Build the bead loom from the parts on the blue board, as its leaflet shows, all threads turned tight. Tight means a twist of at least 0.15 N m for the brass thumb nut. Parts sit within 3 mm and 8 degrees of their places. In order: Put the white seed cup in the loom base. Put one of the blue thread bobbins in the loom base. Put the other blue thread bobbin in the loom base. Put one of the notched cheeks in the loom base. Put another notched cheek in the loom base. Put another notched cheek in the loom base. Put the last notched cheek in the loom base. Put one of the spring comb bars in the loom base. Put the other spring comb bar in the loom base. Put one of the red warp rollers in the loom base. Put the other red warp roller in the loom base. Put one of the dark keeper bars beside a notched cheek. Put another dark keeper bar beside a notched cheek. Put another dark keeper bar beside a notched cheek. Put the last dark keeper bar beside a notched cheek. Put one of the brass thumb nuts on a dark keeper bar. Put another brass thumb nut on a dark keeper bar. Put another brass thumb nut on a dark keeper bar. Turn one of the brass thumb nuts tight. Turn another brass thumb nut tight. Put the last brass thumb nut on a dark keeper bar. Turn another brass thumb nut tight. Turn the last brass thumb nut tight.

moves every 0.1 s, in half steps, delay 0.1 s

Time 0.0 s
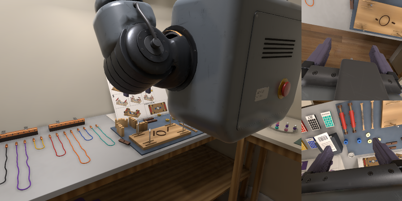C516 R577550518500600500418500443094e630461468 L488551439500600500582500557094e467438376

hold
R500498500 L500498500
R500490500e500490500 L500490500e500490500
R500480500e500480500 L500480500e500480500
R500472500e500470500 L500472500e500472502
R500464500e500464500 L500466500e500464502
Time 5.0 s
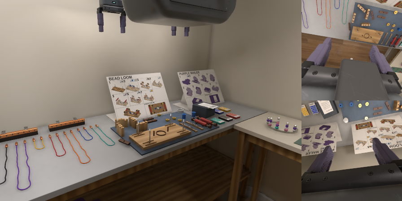C516 R546488557500600500418500443094e599399507 L457489478500600500582500557094e436376415

hold
hold
hold
hold
hold
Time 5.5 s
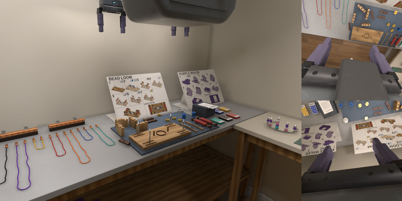C516 R546488556500600500418500443094e600399507 L458489478500600500582500557094e437376415

R504500502
R512500505502498502500
R521500510
R531502515502496502500
R540504520504494504500e529508487
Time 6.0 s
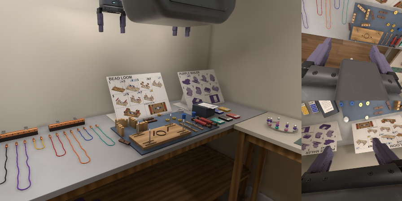C516 R550488558499600501418500442094e603400506 L457489478500600500582500557094e437376415

R550508521505494507500e538512483
R556512521505492507500e544518482
R560518520507488507500e548524482
R565526518507486507500e550530480
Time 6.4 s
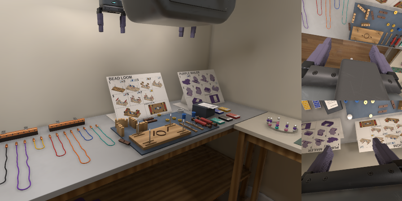C516 R561490563494600505422498437094e613404502 L457489478500600500582500557094e436376415

R565534516505486509500e552538481
R563544512505482509500
R558554507507478509500
R550566503507476509500
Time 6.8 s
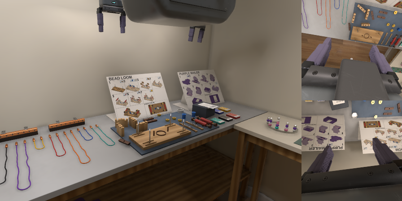C516 R575499566486599508431496427094e624414498 L458489478500600500582500557094e436376415

R538576499507472509500e541568488
R523584494505468509500e535580495
R505592490505464509500e526578498
R493594487507462507500e518576502
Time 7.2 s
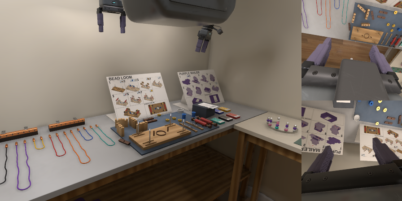C516 R582516565477597508450495413094e632430496 L458489478500600500582500557094e437376415

R486596483506462505500e509576507
R480596480504462502500e499572514
R480594478504462498500e492562517
R476586478504460496500
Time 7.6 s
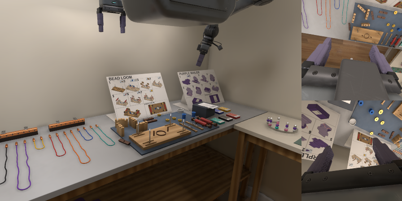C516 R579538561472596504478497403094e632446499 L457489478500600500582500557094e437376415

R472582475502460496500
R466576477503458494500e476548526
R466568481505456492500e469534531
R461560486507452493500e463532535
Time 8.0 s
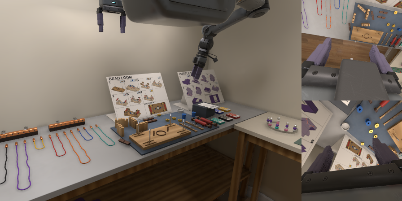C516 R573555556475597498508500400094e627456504 L457489478500600500582500557094e437376415

R463556487505452490500e461528533
R471546489505454490500e461520533
R474536498507456491500e463512529
R478528502507460491500e463508529
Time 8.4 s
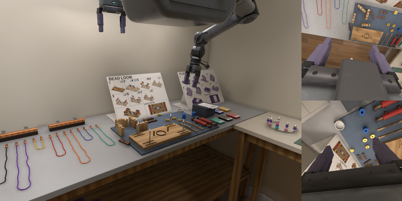C516 R565566554483598494544502410094e618461511 L457489478500600500582500557094e437376415

R484522505507462489500e468504523
R489516509507466489500e468500523
R491512509507470491500e472498520
R493508511507472491500e474496518
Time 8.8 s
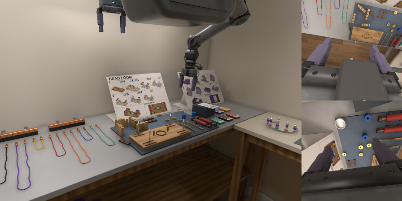C516 R561571556492600496567502426094e611461516 L457489478500600500582500557094e437376415

R497506510505476490500e476496516
R497502512505482494500e481494514
R499502508503486494500
R499500506502492496500
